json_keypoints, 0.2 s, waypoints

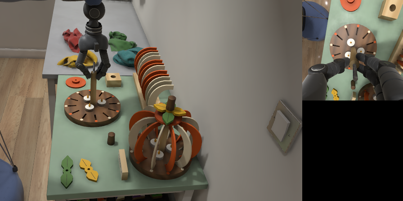R 635 -80 182, 1 0 -100, 98 21 1, 13, tips 0 -17 176, 15 17 179, -15 18 178. Base. Camera 580 -1170 830, 23 79 -57, 97 -19 13
{"arm": {"points": [634.5, -79.6, 302.2, 619.3, -83.1, 182.2, 651.0, -76.1, 182.3], "thumb": [0.0, -17.5, 176.3], "index": [15.2, 17.2, 178.6], "middle": [-15.2, 17.9, 178.2]}, "base": [0.0, 0.0, 0.000]}

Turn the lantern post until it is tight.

{"arm": {"points": [634.7, -79.6, 303.0, 625.5, -81.7, 183.0, 645.1, -77.3, 183.1], "thumb": [0.0, -11.5, 174.3], "index": [15.2, 12.2, 176.6], "middle": [-15.2, 12.0, 176.2]}}
